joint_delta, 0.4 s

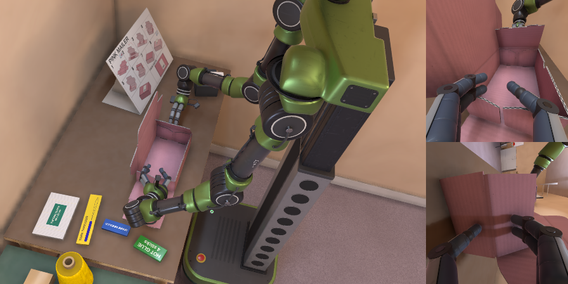R joints 21 0 75 32 -89 -116, 413 -155 97, 0 97 -26, 1 26 97, 50, tips 0 -36 145, 12 31 147, -12 32 147. L joints 14 6 54 55 -110 -42, 424 79 86, 31 -92 -23, -95 -27 -18, 33, tips 0 26 145, 12 -25 147, -12 -24 147. Torso joints 762. Base. Camera 213 877 1372, 1 -62 -79, -97 -20 14

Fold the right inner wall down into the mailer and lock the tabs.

R388450630321534645469t500517500i500487500m500486500 L500508468500514475501t500501501i500500500m500501500 T499 B500500500
